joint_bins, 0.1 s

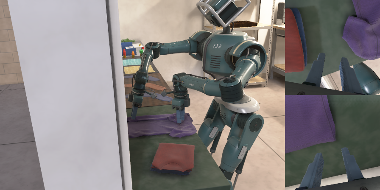R joints 91 8 -108 70 82 -70 -99, 568 -18 927, 25 -5 -97, 25 97 1, 34. L joints 78 43 -91 120 78 -86 29, 367 135 929, 0 0 -100, -76 -65 0, 28. Torso joints 435. Base. Camera 959 1359 1555, -29 -89 -34, -94 33 -5

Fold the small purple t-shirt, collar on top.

126 127 128 126 127 129 127 79 126 125 127 126 126 129 130 55 128 128 128 128
